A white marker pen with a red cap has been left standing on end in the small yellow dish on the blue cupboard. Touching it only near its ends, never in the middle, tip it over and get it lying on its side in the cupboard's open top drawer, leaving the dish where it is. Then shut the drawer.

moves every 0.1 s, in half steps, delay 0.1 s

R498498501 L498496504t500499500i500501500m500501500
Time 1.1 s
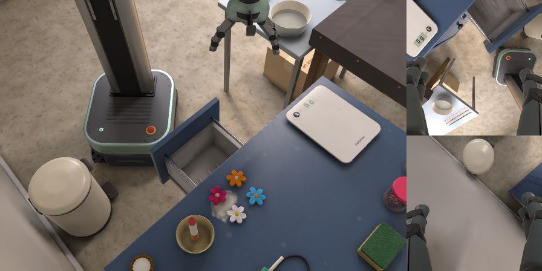C560 R332669371500600500600500496126t500425646i512574647m488574647e335636447 L518663402500600500400500504126t500575645i512426647m488426647e532591480

L496498493497502502500t500491500i500509500m500509500
L489500476492504505500t500488500i500512500m500512500
R498500504 L482498450484506508500t500489500i500511500m500511500
L476492425478510510500t500492500i500511500m500511500
L475482409473514510500t500494500i500511500m500511500
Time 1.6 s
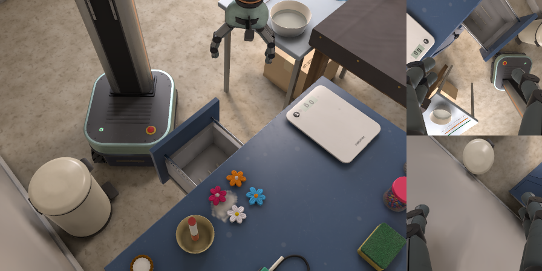C560 R332669371500600500600500496126t500425646i512574647m488574647e335636446 L516663394495600492400496507106t500562646i512439647m488439647e529599479

L476470404470514512500t500494500i500511500m500511500
L480462406467514512500t500494500i500511500m500511500
L481456408467516512500t500493500i500511500m500511500
L482452409466516510500t500492500i500511500m500511500
L481448408464516511500t500492500i500505500m500505500
